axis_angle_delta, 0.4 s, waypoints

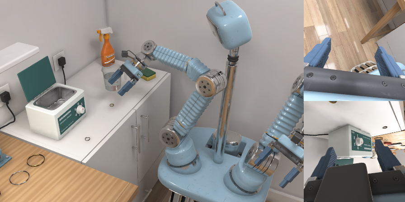R 131 -460 126, 62 -47 -63, 52 85 -12, 85. L 351 254 114, 61 -42 -68, -48 -87 11, 94. Camera 1245 274 921, -75 -37 -55, -45 89 0

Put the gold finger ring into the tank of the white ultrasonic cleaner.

right position: -0.5 -0.8 -0.3; rotation: -0.50 0.73 0.46 23.0; gripper: 7.6
left position: 0.0 0.0 0.0
